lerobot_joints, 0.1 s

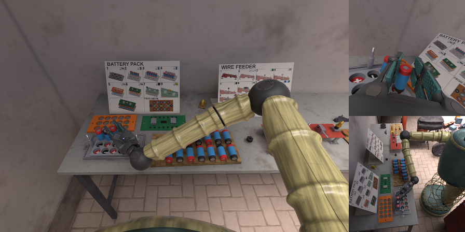R joints 92 -1 60 113 -23 63 114, 569 402 110, 56 82 -6, 82 -56 12, 31. Torso joints 634. Base. Camera 131 18 668, 71 15 -69, 21 -98 0
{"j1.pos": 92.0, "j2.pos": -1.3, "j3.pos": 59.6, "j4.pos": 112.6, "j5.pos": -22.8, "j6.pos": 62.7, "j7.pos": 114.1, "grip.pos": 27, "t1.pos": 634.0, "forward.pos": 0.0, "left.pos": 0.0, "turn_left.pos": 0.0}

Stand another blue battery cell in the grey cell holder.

{"j1.pos": 91.2, "j2.pos": -1.3, "j3.pos": 59.4, "j4.pos": 112.2, "j5.pos": -23.6, "j6.pos": 62.8, "j7.pos": 114.5, "grip.pos": 18, "t1.pos": 634.2, "forward.pos": 0.0, "left.pos": 0.0, "turn_left.pos": 0.0}
